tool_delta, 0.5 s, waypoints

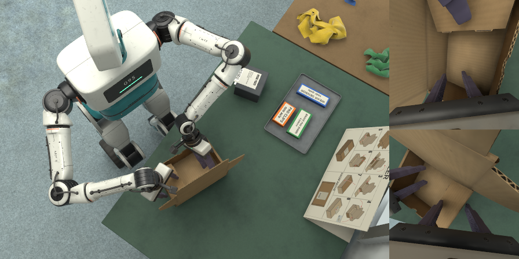R -113 1475 287, 24 97 9, -52 21 -83, 70. L 41 1516 366, 35 84 -42, -63 54 55, 48. Base. Camera 2346, -1 94 33, 100 1 0

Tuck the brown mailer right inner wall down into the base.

R506512515465512463516 L499507511500501500502 B500500500
